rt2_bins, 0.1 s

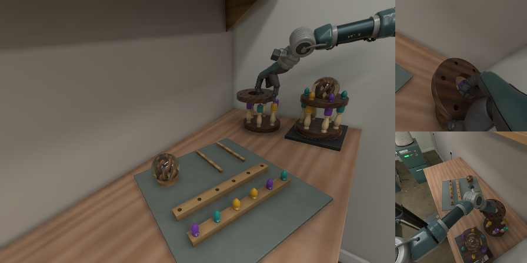R 543 -453 184, 1 -1 -100, 94 -33 2, 42, tips 15 15 124, 23 72 125, 6 73 125, -10 43 56, -22 42 51. Base. Camera 300 300 421, 57 -70 -44, -80 -60 -9

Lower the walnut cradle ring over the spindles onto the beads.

0 127 111 128 127 126 133 183 128 128 128 128 128 128 128 128 128 128 128 128 128 128 128 128 128 128
